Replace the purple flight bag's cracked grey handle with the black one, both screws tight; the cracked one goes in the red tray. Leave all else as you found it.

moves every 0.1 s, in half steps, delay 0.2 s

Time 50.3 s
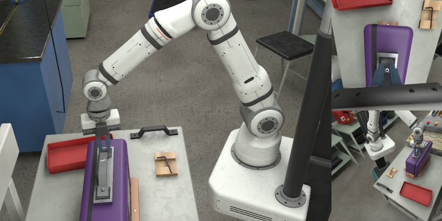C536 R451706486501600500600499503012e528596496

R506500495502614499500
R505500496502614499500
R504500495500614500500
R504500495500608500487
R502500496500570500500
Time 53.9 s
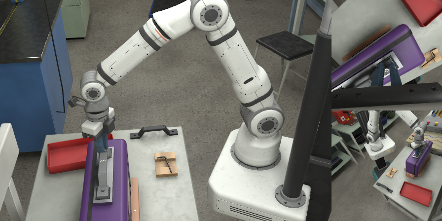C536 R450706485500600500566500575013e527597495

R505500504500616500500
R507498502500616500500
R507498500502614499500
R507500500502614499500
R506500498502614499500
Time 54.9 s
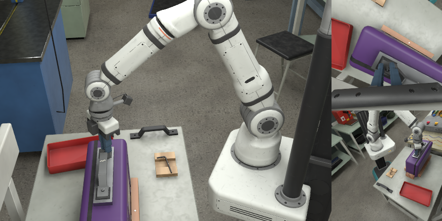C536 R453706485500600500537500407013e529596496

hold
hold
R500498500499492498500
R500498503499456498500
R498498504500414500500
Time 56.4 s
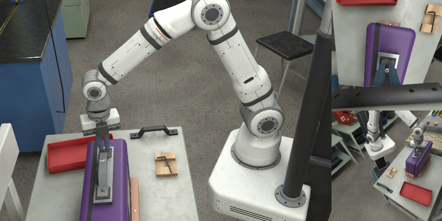C536 R450706486500600500586500551008e527597496

R498500494500386500500
R498500494500392500510
R499500496498430501504
hold
R500500500499496498500
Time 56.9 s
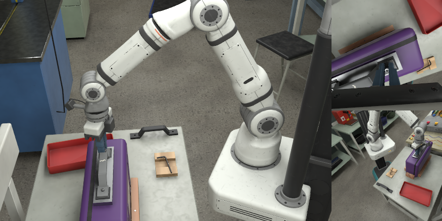C536 R450706484500600500512500599012e527597495

hold
R500500500500500500500
hold
hold
hold
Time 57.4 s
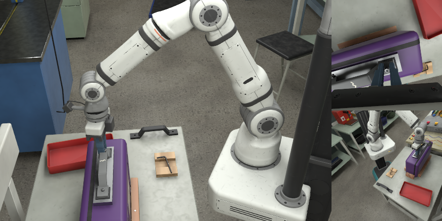C536 R450706485500600500511500599012e526597495

R500488500
R500474500500502500500
R500458493500512500500
R502450483500528500500
R503456468500554500500
R505474454502576499500
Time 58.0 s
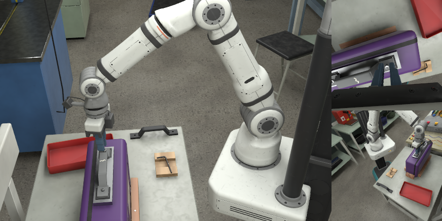C536 R450700484500600500517500599012e530595495

R505488444502590499500
R506496438500598500500
R508500438500602500500
R508500438500602500500
R506500438500602500500
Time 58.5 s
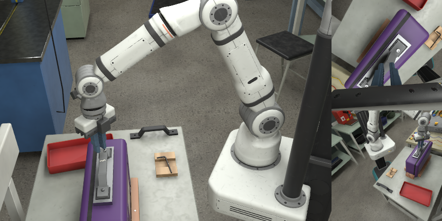C536 R451695471500600500578500562012e531595490

R506500438500602500500
R507500437500602500500
R507502437500600500500
R508506441500598500500
R506514448500590500500
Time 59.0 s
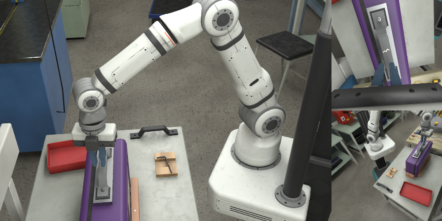C536 R453695453500600500595500469012e530597484

R504528459500570500500
R504536472500548500500
R503534488500524500500
R500524497500508500500
R500512500
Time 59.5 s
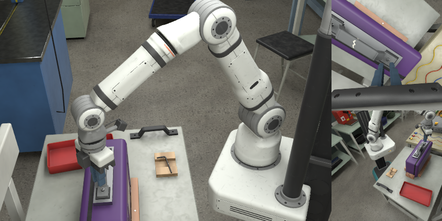C536 R454702443500600501565500424012e527600479

hold
hold
hold
R500504500
R500508500
R500512500
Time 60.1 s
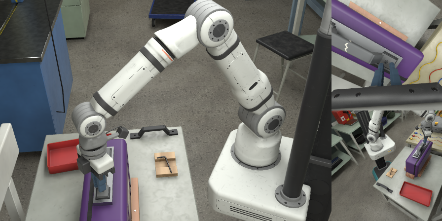C536 R454703443500600500565500424012e526600479

R500512500498500501500
R500512500
R500508500
hold
R500502500
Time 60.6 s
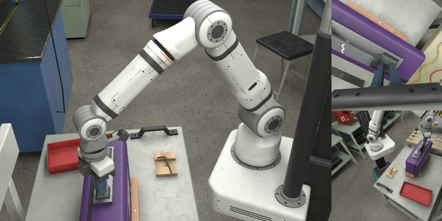C536 R453706443500600500565500424012e525601478

R500502500499500498488
hold
R500502500500500500500
hold
hold
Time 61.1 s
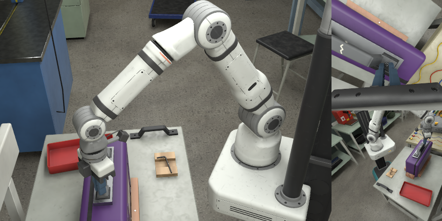C536 R454707443500600499565499424009e525601478

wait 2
R502500499500460500500
R503500498500418500500
R505500496500396500500
R506500498498396501500
R504500499498396501500
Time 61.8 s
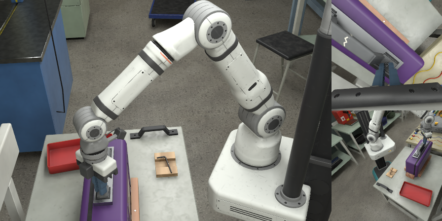C536 R454707443500600500588500452009e525601478

R506500501500396500500
R506500501500394500500
R504500502500394500500
R505500504498396501500
R504500505498402501510
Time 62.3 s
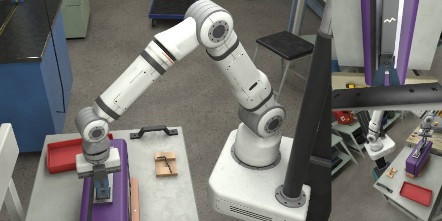C536 R456707443500600500591500542008e526600478

R502500503500436500504
hold
hold
R500500500500508500500
R499500498500540500500
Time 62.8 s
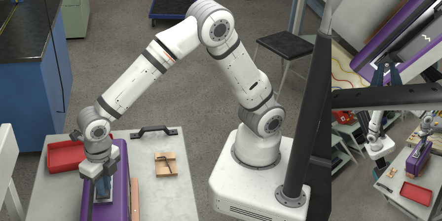C536 R456707443500600500555500584012e527600479

R496500495500578500500
R495500496500598500500
R495500496500604500500
R494500499500604500500
R494500499500604500500
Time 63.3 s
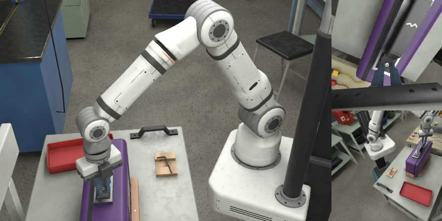C536 R455707443500600499590500543012e526600478

R496500501502602499500
R494500502502602499500
R494500502500602500500
R495498504500596500487
R498498501500564500500
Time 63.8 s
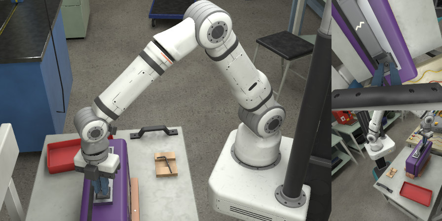C536 R454707443500600500589500455012e525601478

hold
hold
R500500500500492500500
R503500498500458500500
R505500496500420500500
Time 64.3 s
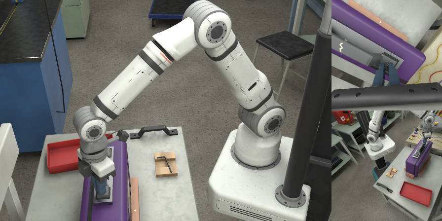C536 R454707443500600500567500425008e525601478

R505500496500400500500
R506500498500396500500
R506500498498396501500
R506500501498396501500
R506500501500396500500
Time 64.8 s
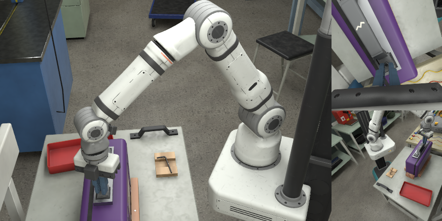C536 R455707443500600500600500499008e526600478

R504500502500396500500
R504500502500396500500
R502500503500402500510
R502500503500436500504
R501500502500474500500
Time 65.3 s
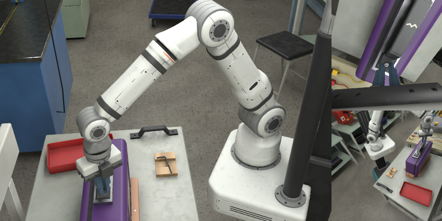C536 R456707443500600500568500573008e527600478

hold
hold
hold
hold
hold
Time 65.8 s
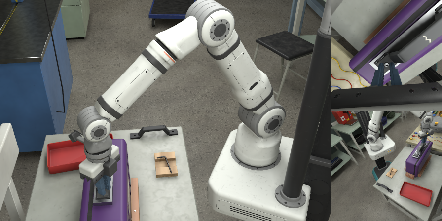C536 R456707444500600500553500585012e527600479

R498500497500542500500
R496500495500584500500
R495500496500604500500
R496500498500606500500
R494500499500606500500
R494500499500606500500
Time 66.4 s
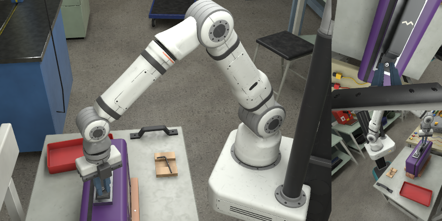C536 R455707443500600500594500535012e526600478

R494500499500606500500
R496500501500606500500
R494500502502606499500
R495498504502600499487
R497498502500566500500
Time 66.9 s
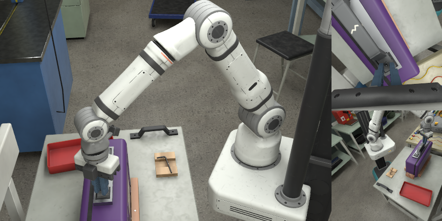C536 R454707443500600500578500438012e525601478

hold
R500500500
R500500500500492500500
R502500499500456500500
R505500496500418500500
